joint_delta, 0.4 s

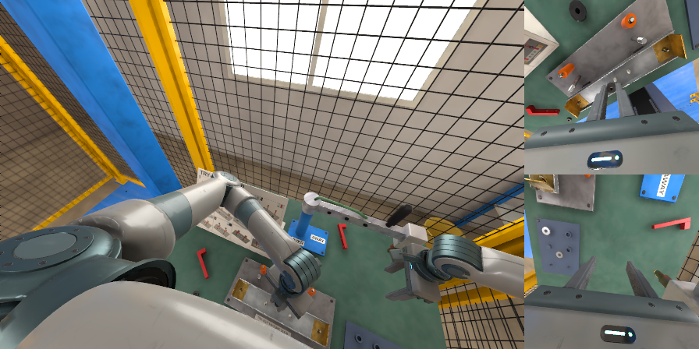R joints 78 61 -112 131 64 -70 -14, 407 -305 1012, 0 1 -100, 100 -1 0, 72. L joints 54 12 -104 130 61 -97 95, 220 15 971, -17 9 -98, -45 -89 0, 20. Torso joints 939. Base. Camera 128 28 1668, 63 27 -73, 39 -92 0

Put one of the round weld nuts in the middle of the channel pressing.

R500500500499500500500500 L471494488474469509523480 B500500500
